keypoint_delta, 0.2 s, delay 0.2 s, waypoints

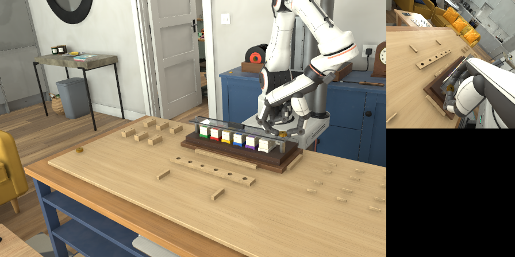R 241 418 928, -1 100 -2, -93 0 37, 8, tips 23 45 155, 26 85 156, 9 64 89, -15 61 79, -31 60 72. Base. Camera 1358, -3 37 93, 100 7 0

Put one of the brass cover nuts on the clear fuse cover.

R501503498483500495519500511t502507498i501493497m500500499r500500500l501499500 B500500500
